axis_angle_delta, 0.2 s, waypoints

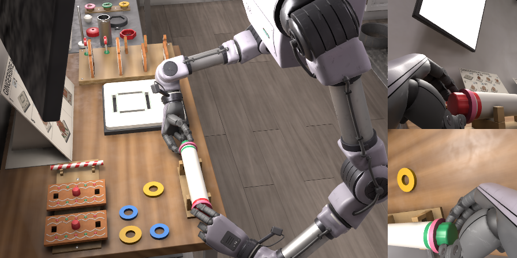R 211 -179 914, -40 89 -24, 45 -3 -89, 31, tips 15 24 124, 22 69 125, 5 70 125, -12 43 55, -28 40 51. L 222 103 914, 34 -88 -33, -64 3 -77, 31, tips 15 -24 124, 23 -71 125, 5 -70 125, -12 -43 56, -28 -40 50. Base. Camera 459 1032 1926, -17 -77 -61, -98 22 0

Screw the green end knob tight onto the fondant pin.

right position: -0.1 0.0 0.0; rotation: -0.04 -0.39 0.92 0.5; gripper: 1.6; thumb: 0.1 1.2 -0.2; index: -0.1 -0.6 -0.1; middle: 0.0 -0.7 -0.2; ring: 0.0 0.0 0.0; little: 0.0 0.0 0.0
left position: 0.0 0.0 0.0; rotation: 0.04 0.74 -0.67 0.7; gripper: 1.6; thumb: 0.0 -1.2 -0.3; index: -0.1 0.9 -0.2; middle: 0.0 0.6 -0.2; ring: 0.0 0.0 0.0; little: 0.0 0.0 0.1
base: 0.0 0.0 0.0
